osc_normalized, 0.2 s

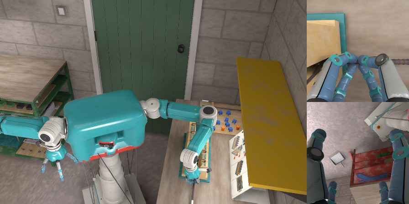R 323 -268 289, 0 0 -100, 0 100 0, 126, tips 0 -73 123, 72 0 123, 0 72 123, -72 0 123. L 451 363 42, 1 23 -97, 97 22 6, 7, tips 0 10 121, 11 0 122, 0 -11 122, -11 0 122. Base. Camera 1203 -177 1287, -73 29 -62, 36 93 1

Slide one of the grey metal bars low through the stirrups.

[0.000, 0.000, 0.000, 0.000, 0.000, 0.000, -1.00, 0.000, 0.000, 0.000, 0.000, 0.000, 0.000, 0.000, 0.000, 0.000, 0.000, 0.000, 0.000, 0.003, -0.003, -0.012, 0.025, 0.040, 0.001, 1.00, 0.000, 0.000, 0.000, 0.000, 0.000, 0.000, 0.000, 0.000, 0.000, 0.000, 0.000, 0.000, 0.000, 0.000, 0.000]
